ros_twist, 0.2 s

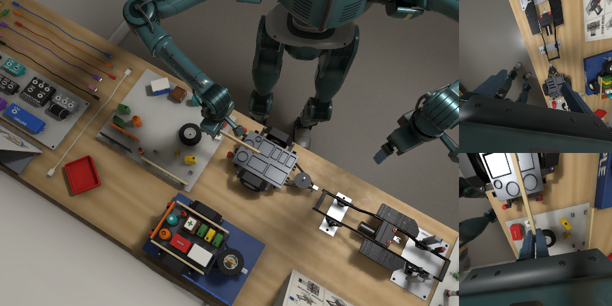R 422 -261 1010, 0 0 -100, 92 -40 0, 5. L 516 187 1269, 0 0 -100, 57 -82 0, 110. Base. Camera 880 -163 2172, -32 -4 -95, -13 99 0

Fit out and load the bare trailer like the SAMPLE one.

right_twist: {linear: {x: -0.072, y: 0.253, z: -0.009}, angular: {x: 0.00, y: 0.00, z: 0.00}}
right_gripper: {position: 0.000}
left_twist: {linear: {x: 0.000, y: 0.000, z: 0.000}, angular: {x: 0.00, y: 0.00, z: 0.00}}
left_gripper: {position: 0.110}
cmd_vel: {linear: {x: 0.000, y: 0.000}, angular: {z: 0.00}}
